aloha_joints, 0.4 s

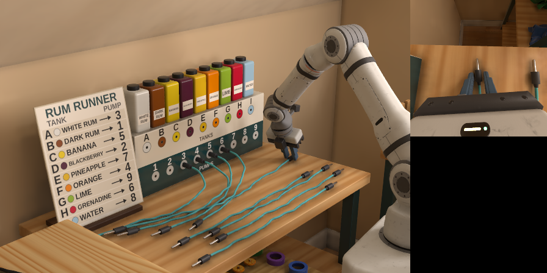R joints 21 40 98 -46 40 103, 582 -313 20, 0 -49 -87, -100 -1 1, 23. Torso joints 389. Base. Camera -349 1429 799, 56 -76 -34, -80 -59 -1
[0.371, 0.690, 1.715, -0.795, 0.700, 1.797, 0.20, 0.389, 0.000, 0.000, 0.000]

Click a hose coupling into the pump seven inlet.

[0.369, 0.694, 1.715, -0.802, 0.700, 1.803, 0.20, 0.389, 0.000, 0.000, 0.000]
